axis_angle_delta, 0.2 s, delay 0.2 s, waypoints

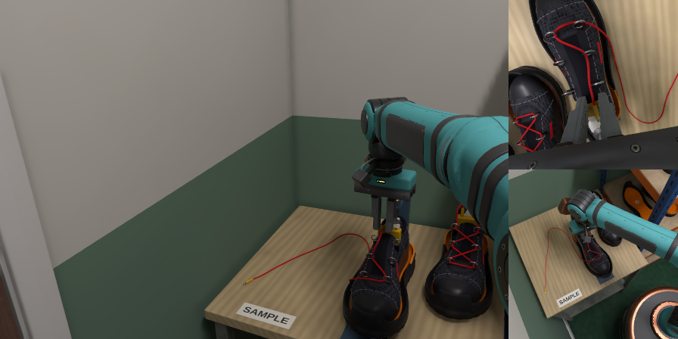R 564 390 153, 0 0 -100, -7 100 0, 15. Camera -238 77 615, 73 58 -36, 61 -79 -7

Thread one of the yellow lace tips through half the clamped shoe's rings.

position: -0.1 0.0 -0.2; rotation: 0.22 0.63 0.74 0.6; gripper: 0.0
